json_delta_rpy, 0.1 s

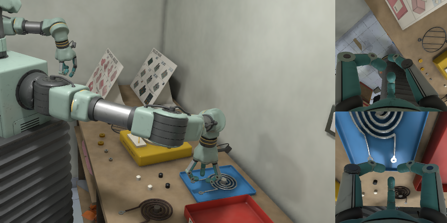R 371 -593 60, 0 1 -100, -92 -39 0, 30, tips 0 -23 132, 20 12 132, -20 12 133. L 536 215 239, 26 0 -97, 68 -71 18, 10, tips 0 -1 147, 16 -9 108, -17 -9 108. Base. Camera -585 -945 756, 81 44 -40, 50 -86 8

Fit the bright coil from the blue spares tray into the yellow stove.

{"right": {"position": {"x": 19.8, "y": -9.0, "z": 1.0}, "rotation": {"roll": -0.1, "pitch": 0.2, "yaw": -0.5}}}
